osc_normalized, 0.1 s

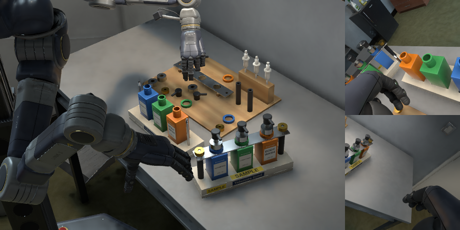R 271 -521 384, 0 0 -100, 98 20 0, 96, tips 15 -12 123, 21 106 124, 4 106 125, -13 107 122, -28 104 102. L 468 122 170, -1 -1 -100, 19 98 -1, 20, tips 15 -30 123, 23 -66 125, 7 -65 125, -10 -40 65, -21 -39 59. Base. Camera 212 -1287 1160, 10 77 -63, 98 -19 -7

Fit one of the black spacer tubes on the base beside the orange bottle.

[0.000, 0.000, 0.000, 0.000, 0.000, 0.000, -1.00, 0.000, 0.000, 0.000, 0.000, 0.000, 0.000, 0.000, 0.000, 0.000, 0.000, 0.000, 0.000, 0.000, 0.000, 0.000, 0.110, 0.004, -0.017, 0.003, 0.000, 0.184, 0.44, 0.000, 0.000, 0.000, 0.000, 0.000, 0.000, 0.000, 0.000, 0.000, 0.000, 0.000, 0.000, 0.000, -0.001, 0.009, 0.000, 0.000, 0.000]
